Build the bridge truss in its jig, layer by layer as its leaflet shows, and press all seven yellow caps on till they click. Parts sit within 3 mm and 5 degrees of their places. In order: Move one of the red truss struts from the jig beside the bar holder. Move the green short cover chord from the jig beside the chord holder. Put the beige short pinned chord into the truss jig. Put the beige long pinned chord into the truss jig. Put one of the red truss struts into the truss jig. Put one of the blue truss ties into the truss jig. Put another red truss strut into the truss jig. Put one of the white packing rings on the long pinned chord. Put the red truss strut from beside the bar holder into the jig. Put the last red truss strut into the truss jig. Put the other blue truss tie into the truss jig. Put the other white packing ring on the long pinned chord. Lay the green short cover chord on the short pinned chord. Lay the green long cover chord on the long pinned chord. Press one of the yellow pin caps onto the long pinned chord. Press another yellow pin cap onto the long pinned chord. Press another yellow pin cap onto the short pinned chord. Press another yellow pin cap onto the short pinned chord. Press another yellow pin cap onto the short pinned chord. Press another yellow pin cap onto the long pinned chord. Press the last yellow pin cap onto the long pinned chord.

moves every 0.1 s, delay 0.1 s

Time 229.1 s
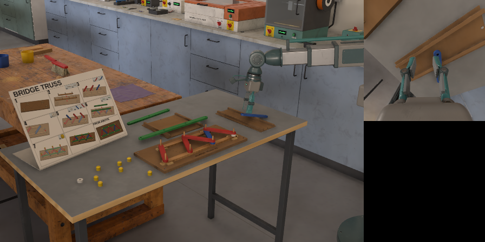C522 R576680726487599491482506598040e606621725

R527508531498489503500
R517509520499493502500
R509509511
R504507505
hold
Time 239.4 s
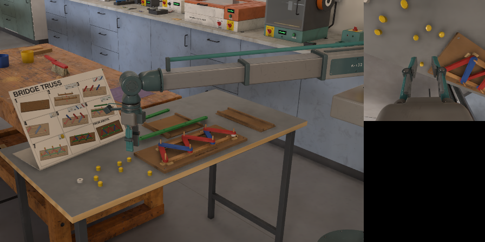C522 R454672609500600500533500594034e478614615

B501561500
B501556501
B500550501
B500543500
B500535500
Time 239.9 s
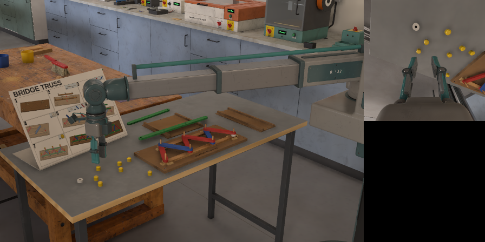C522 R429672587500600500533500594034e453614593

B500525500
B500516500
hold
hold
hold
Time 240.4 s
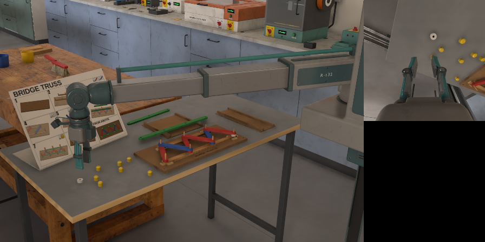C522 R420672579500600500533500594034e444614585

hold
hold
hold
hold
R492516512
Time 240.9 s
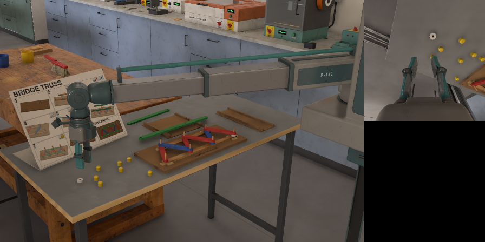C522 R420672579500600500533500594034e444614585

R484532523
R480541529
R481539527500500500506
R487528519
R493517511
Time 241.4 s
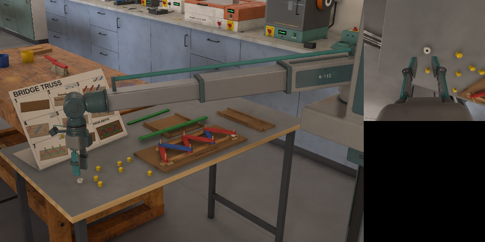C522 R414684587500600500533500594034e439624592

R497508504
hold
hold
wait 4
R500504500
R500508500
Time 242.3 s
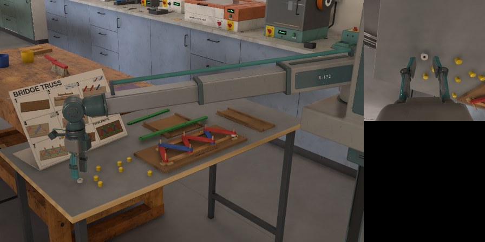C522 R413687589500600500533500594040e437628594

R500513500
R500515500
R501513500
R501509500500500500460
R500505500
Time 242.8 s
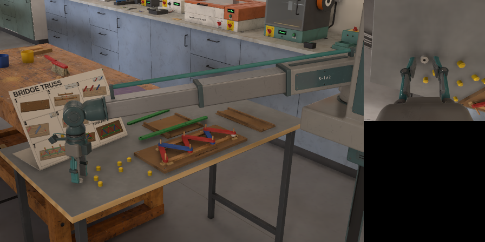C522 R413691589500600500533500594040e437632594

R500503500
hold
hold
hold
hold
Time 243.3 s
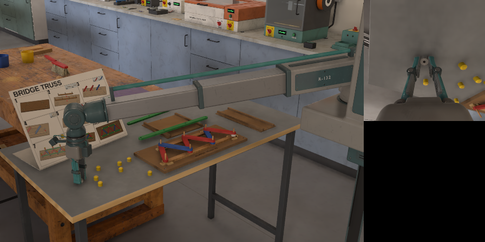C522 R413693589500600500533500594018e437633594

hold
hold
R500494500
R501486501
R505475503
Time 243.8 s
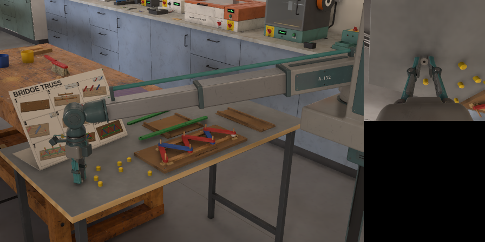C522 R413692589500600500533500594018e437633594

R513466506
R531462512
R548463519
R563471525
R571481529
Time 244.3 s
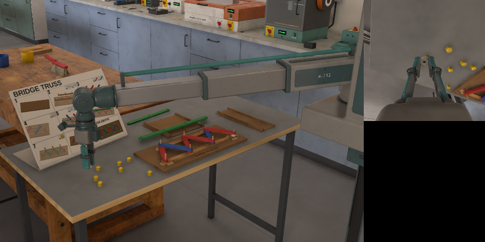C522 R421680592500600500533500594018e445621597

R574491530
R576496531
R576499531
R577500531
R576500531
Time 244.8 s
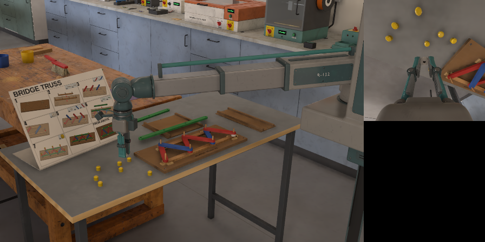C522 R453675606500600500533500594018e475617609

R575500530
R568500527
R559501523
R543503517
R528505511
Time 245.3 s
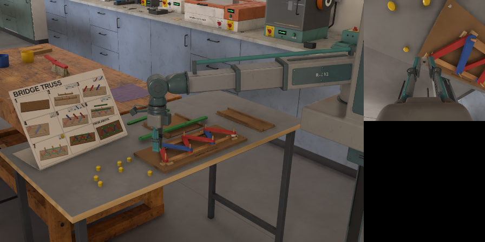C522 R481676617500600500533500594018e503617619

R514506506
R506506503
R502505501
hold
R500502500
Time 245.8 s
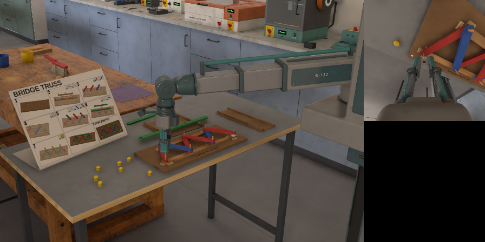C522 R486678619500600500533500594018e510619622

hold
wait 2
R500501500
R500503500
R499504500
R499505500
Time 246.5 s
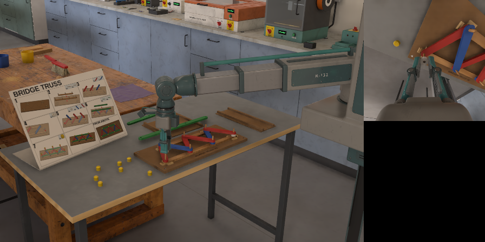C522 R486678619500600500533500594018e510619622

R500506500
R500507500
R500509500
R500511500
R500513500
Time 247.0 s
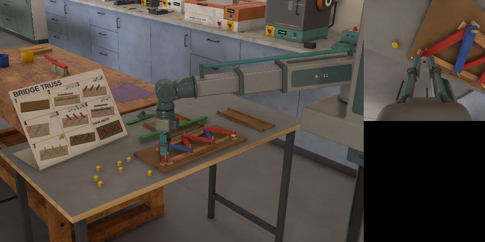C522 R486681619500600500533500594018e510621622

R500513500
R500511500
R500507500
R500504500
hold
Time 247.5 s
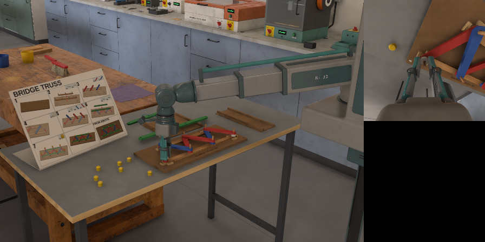C522 R486685619500600500533500594018e510625622

hold
hold
R500500500500500500516
hold
hold
hold
